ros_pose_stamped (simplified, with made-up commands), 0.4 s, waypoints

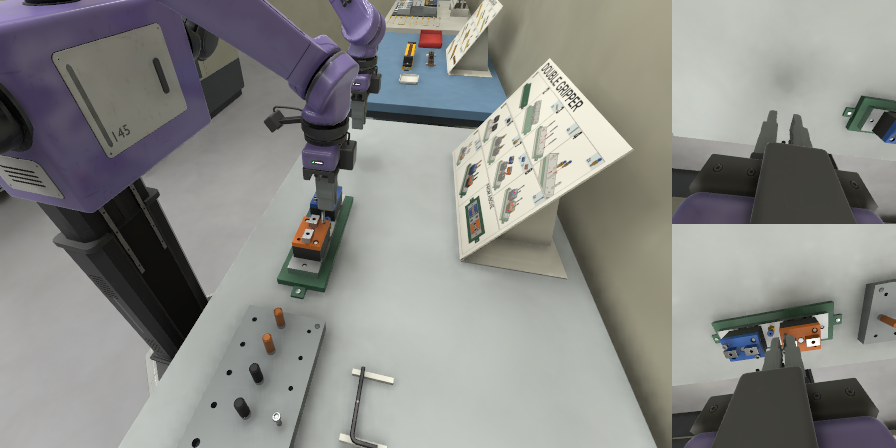R 446 6 127, 0 1 -100, 5 -100 -1, 8. L 428 342 122, 0 0 -100, 0 -100 0, 21. Base. Camera 580 -408 471, -20 71 -68, 96 27 0
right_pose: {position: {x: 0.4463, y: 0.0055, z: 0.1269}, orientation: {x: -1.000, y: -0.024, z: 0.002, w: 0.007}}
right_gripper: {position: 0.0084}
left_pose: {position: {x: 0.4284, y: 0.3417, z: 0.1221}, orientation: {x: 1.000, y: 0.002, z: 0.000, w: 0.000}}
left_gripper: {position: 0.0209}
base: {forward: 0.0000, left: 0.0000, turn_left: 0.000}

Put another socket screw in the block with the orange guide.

right_pose: {position: {x: 0.4465, y: 0.0058, z: 0.0975}, orientation: {x: -1.000, y: -0.024, z: 0.002, w: 0.012}}
right_gripper: {position: 0.0004}
left_pose: {position: {x: 0.4284, y: 0.3419, z: 0.1221}, orientation: {x: 1.000, y: 0.002, z: 0.000, w: 0.000}}
